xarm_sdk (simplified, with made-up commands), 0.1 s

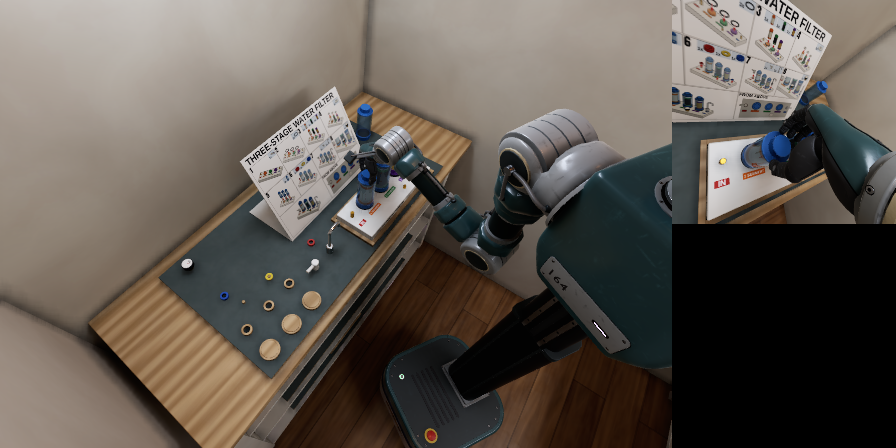R 119 -564 185, 0 1 -100, -12 -99 -1, 46, tips 15 16 124, 21 77 126, 4 77 125, -12 78 122, -28 79 109. Base. Camera 480 54 954, -22 -52 -82, -92 39 0
arm.set_servo_cartesian([118.5, -563.6, 184.9, -179.2, 0.2, -7.0])
arm.set_gripper_position(407)
arm.move_thumb(15.1, 16.5, 123.9)
arm.move_index(21.0, 77.4, 125.5)
arm.move_middle(3.8, 77.5, 125.1)
arm.move_ring(-12.3, 77.8, 121.7)
arm.move_little(-27.6, 79.4, 109.4)
base.move(0.0, 0.0, 0.0)

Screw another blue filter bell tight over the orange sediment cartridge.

arm.set_servo_cartesian([117.4, -564.6, 186.4, -180.1, -0.4, 21.0])
arm.move_thumb(15.2, 16.3, 123.9)
arm.move_index(20.9, 77.1, 125.1)
arm.move_middle(3.8, 77.6, 125.1)
arm.move_ring(-12.2, 77.5, 121.1)
arm.move_little(-27.6, 79.6, 109.4)
base.move(-0.1, -0.1, 0.0)
